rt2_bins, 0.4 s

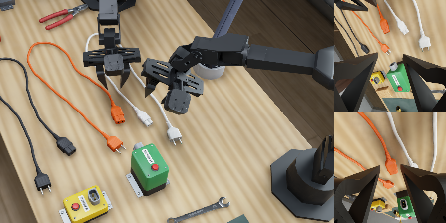R 330 -50 82, 9 25 -96, -87 49 4, 36. L 316 108 179, 26 -29 -92, -69 61 -38, 44. Camera 805 623 1039, -44 -43 -79, -77 63 10

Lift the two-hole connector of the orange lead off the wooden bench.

0 131 129 99 137 118 172 116 129 117 112 112 126 161 84
